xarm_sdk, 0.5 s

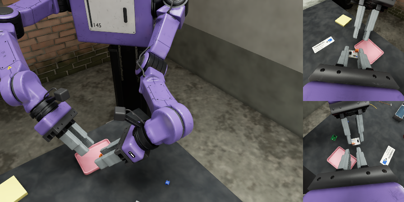R 645 92 101, 15 71 -69, 98 0 20, 21. L 659 148 88, 14 -79 -60, -98 -4 -18, 29. Camera 1002 345 577, -76 -16 -63, -20 98 -1
right.set_servo_cartesian([644.8, 91.9, 101.0, 163.5, -43.9, 101.4])
right.set_gripper_position(190)
left.set_servo_cartesian([659.3, 148.3, 87.9, -163.2, -51.0, -101.2])
left.set_gripper_position(266)

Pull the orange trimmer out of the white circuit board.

right.set_servo_cartesian([646.4, 98.0, 94.6, 163.4, -43.8, 101.5])
left.set_servo_cartesian([656.5, 141.3, 96.0, -161.6, -48.3, -103.8])
left.set_gripper_position(177)
